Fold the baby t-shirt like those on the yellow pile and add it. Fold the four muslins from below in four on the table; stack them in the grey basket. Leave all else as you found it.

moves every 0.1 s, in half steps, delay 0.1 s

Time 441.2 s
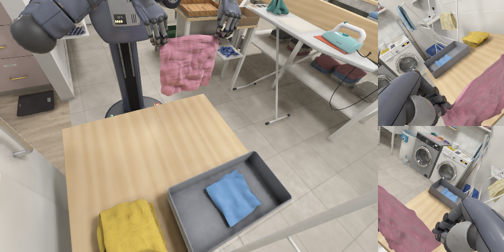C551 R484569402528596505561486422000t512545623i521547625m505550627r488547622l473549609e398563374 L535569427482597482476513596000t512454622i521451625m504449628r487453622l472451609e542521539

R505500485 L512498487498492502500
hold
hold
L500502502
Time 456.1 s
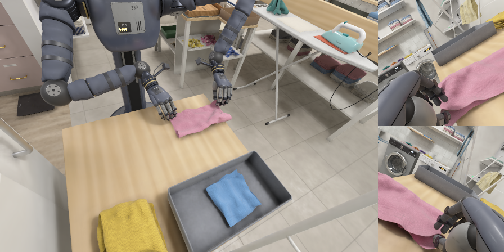C551 R495637379541588474546456423017t514532624i522564626m504564626r487568622l471566610e394611370 L548637405498588452467545583026t515473625i522433626m505431627r486429622l471429610e567537476

R493500507t500496500i500503499m500504499l501505499 L498500509t500503500i499495500
R493500507i500499500 L498500509i500499500
R493500507m500499500 L498500509r500499500
R493498506498498500500t500501500 L500498510t500499500
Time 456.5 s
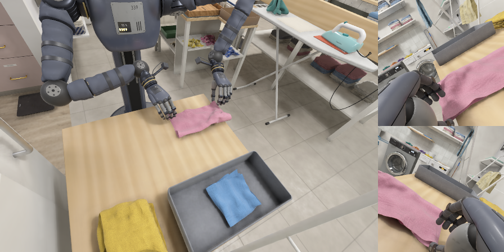C551 R493637381540588474546456423031t515523624i521570625m504570625r488570622l472572609e393612370 L547637407498588452467545583041t515481625i521425625m504425625r488426622l473423610e567537478

R487488507496494501500e492488489 L503492514500506498500
R484476510493490504500e489478484 L504484518499512496500
R484466510489484504500e484472481 L512476518499520494500
R487464507487480505500 L520470516501526494500
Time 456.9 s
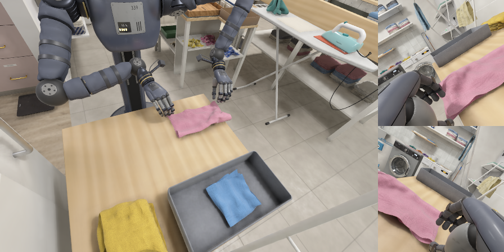C551 R491634382541587472551453428030t515524624i521569625m504569625r488570622l472572609e391610369 L548635410497588452473546585041t515481625i521426625m504425625r488425622l473423610e566535482

R496466503484480501500 L529472512501530494500e484462530
R506470499481482498500 L534476507499532496500e488472521
R511480496483484495500 L538480504499532496500e490480510
R515488495485484495500 L539484502497532496500e493486493
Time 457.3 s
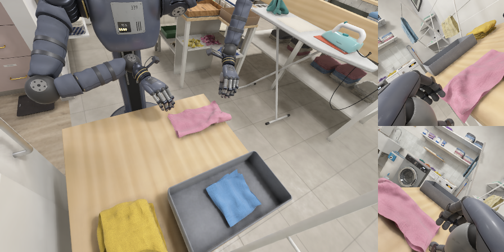C551 R491627383545583467560445442030t515524624i521569625m504569625r488570622l472572609e388604365 L554629413490588453495547588041t515481625i521426625m504425625r488425622l473423610e564528488

R519496492487486495500 L540486498497532496500
R522500487491490496500 L540488496497532496500
R525506485493492497500 L542490493495532497500
R531508483493492495500 L543492491496532499500
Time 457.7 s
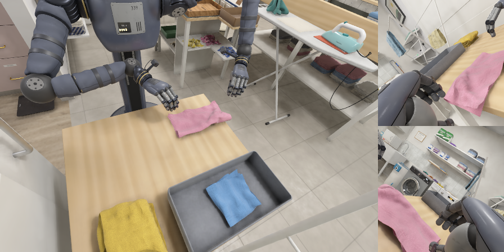C551 R494626381550579465563439452030t515524624i521569625m504569625r488570622l472572609e387602364 L561626413483587454514548587041t515481625i521426625m504425625r488425622l473423610e562526484

R528510486495492497500 L535496491498526498500
R518510490498494498500e506494499 L525498493498516498500
R507504494 L511498496498508500500
R502500498
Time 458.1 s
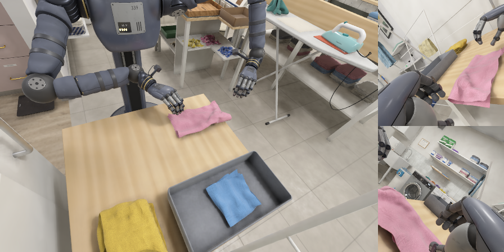C551 R500628378553577465564436458030t515524624i521569625m504569625r488570622l472572609e389601363 L569625411475586456531550581041t515481625i521426625m504425625r488425622l473423610e563529478

hold
hold
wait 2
L498500502
R498498502
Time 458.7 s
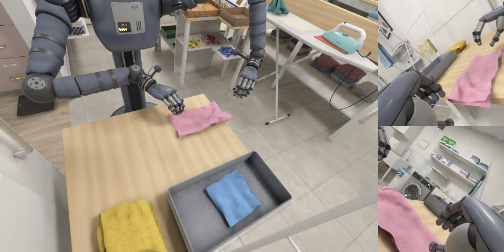C551 R500628377553577465564436458030t515524624i521569625m504569625r488570622l472572609e389601363 L569625411474586456531550581041t515481625i521426625m504425625r488425622l473423610e564529477

hold
hold
hold
L500500500500500498500
L506498499499498496500
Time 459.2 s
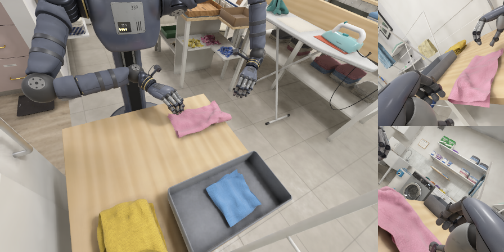C551 R500628378553577465564436458030t515524624i521569625m504569625r488570622l472572609e389601363 L569625411474586456531550581041t515481625i521426625m504425625r488425622l473423610e564529477

L516496499498494492500
L528494498498492488500
L540494498494490483500e502500530
L553492499493486477500e505504544
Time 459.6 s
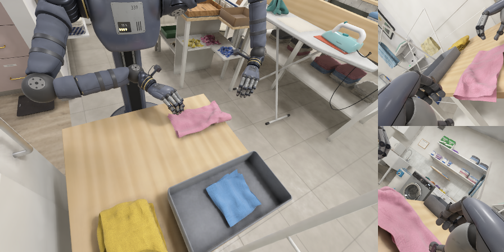C551 R500628378553577465564436458030t515524624i521569625m504569625r488570622l472572609e389601363 L574624411482587454531549581041t515481625i521426625m504425625r488425622l473423610e564528479

L562490502494482473500e503502553
L570488504496478470500e501504557
L579486506496476468500e503514565
L584486509497474466500e504522567
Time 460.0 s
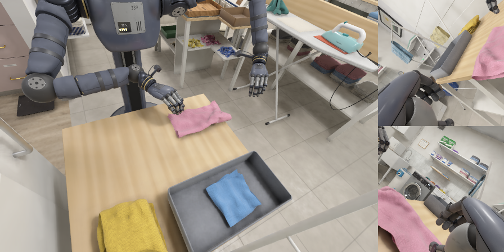C551 R500628378553577465564436458030t515524624i521569625m504569625r488570622l472572609e389601363 L586623411503587450530547583041t515481625i521426625m504425625r488425622l473423610e564529489

L585488515499472467500e502530571
L584490520502470469500e501538573
L580494522504470471500e500548571
L572502522509472474500e499558566
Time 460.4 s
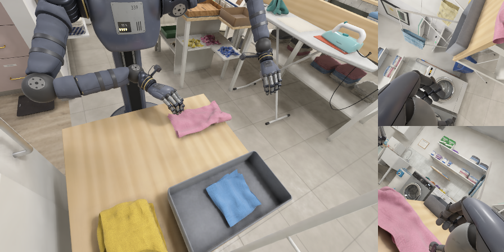C551 R500627378553577465564436458030t515524624i521569625m504569625r488570622l472572609e389601363 L608620415537581455521540589041t515481625i521426625m504425625r488425622l473423610e565535504

L561508520514474479500e500568557
L548514517517478484500
L532518508518482490500
L516522497520488496500e499596527
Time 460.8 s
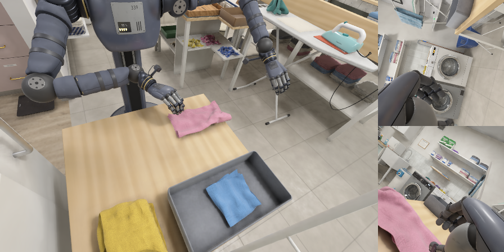C551 R500627378553577465564436458030t515524624i521569625m504569625r488570622l472572609e389601363 L621622420555579472510528596041t515481625i521426625m504425625r488425622l473423610e565549516

L499522484522496499500
L482522471525506503500e502596489
L471526467526512509500e503592473
L457532468524520518500e501582465
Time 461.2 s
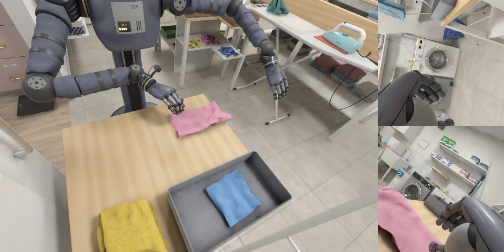C551 R500628378553577465564436458030t515524624i521569625m504569625r488570622l472572609e389601363 L619627416554583485509512599041t515481625i521426625m504425625r488425622l473423610e565569518

L445546481523528530500e498572462
L435556493517536541500e494568462
L428550496507540545500e491562467
L424538497495542546500
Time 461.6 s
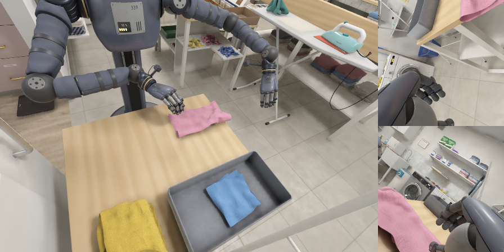C551 R500627378553577465564436458030t515524624i521569625m504569625r488570622l472572609e389601363 L606637412529595488530503595041t515481625i521426625m504425625r488425622l473423610e565586510

L426520497483542544500
L431506494474540540500
L438494494466538535500
L446486495462534532500e486538480
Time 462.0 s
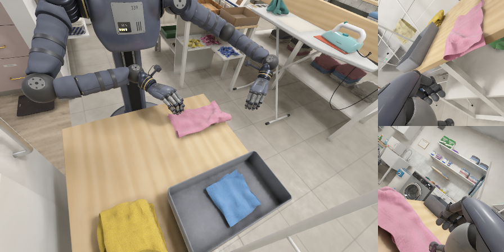C551 R500628378553577465564436458030t515524624i521569625m504569625r488570622l472572609e389601363 L589641410493595470553528580041t515481625i521426625m504425625r488425622l473423610e562597505

L456480495459528529500e486532482
L467476497458522523500e487530484
L473474499457516519500e485528489
L480474502460512516500e487524488
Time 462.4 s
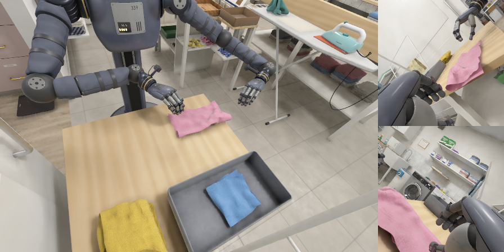C551 R500628378553577465564436458030t515524624i521569625m504569625r488570622l472572609e389601363 L580636408469578447558560555041t515481625i521426625m504425625r488425622l473423610e559604501

L486478503466508513500e490520490
L491482504471506510500e492516491
L495486503479504506500
L496490503487502505500
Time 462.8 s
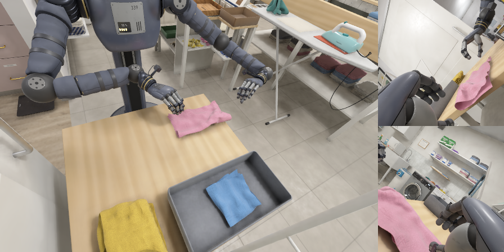C551 R500628378553577465564436458030t515524624i521569625m504569625r488570622l472572609e389601363 L576630409459560432555576534041t515481625i521426625m504425625r488425622l473423610e556609500

L498494500493502504500
hold
L500500500500500500500
hold
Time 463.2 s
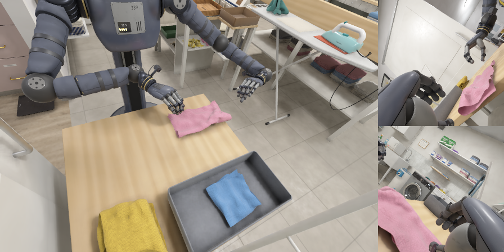C551 R500628378553577465564436458030t515524624i521569625m504569625r488570622l472572609e389601363 L576629409457556429553579530041t515481625i521426625m504425625r488425622l473423610e555610499

L500500500
R500502500 L498504498
R500506498 L493516493e490514492
R500512498500500498500 L483532487e483526487
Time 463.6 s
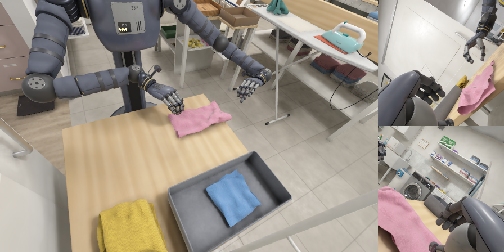C551 R500628378553577465564436458030t515524624i521569625m504569625r488570622l472572609e389601363 L576630408457556429554579530041t515481625i521426625m504425625r488425622l473423610e555610499

R500516498 L472544481e479530486
R500520500 L463546477e480528490
R500522500 L456540474e481524496
R498522500 L452534475
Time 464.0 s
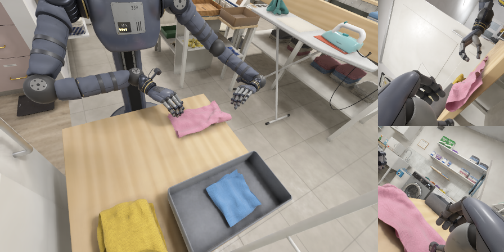C551 R500632377554576465564435458030t515524624i521569625m504569625r488570622l472572609e388603364 L569639404457556429553579530041t515481625i521426625m504425625r488425622l473423610e551616496

R498522500 L448526474
R500522500 L443518473
R500518500 L441510471
R500514500 L446502474
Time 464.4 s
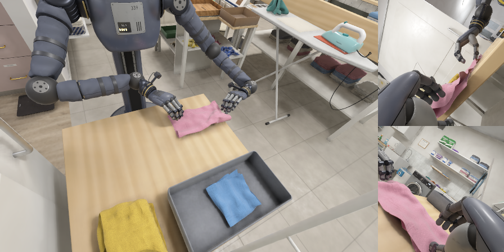C551 R500636377554576465564435458030t515524624i521569625m504569625r488570622l472572609e388606366 L558644398457556429554579530041t515481625i521426625m504425625r488425622l473423610e547621496

L457500480
R500504500 L473498487
L489500494
hold
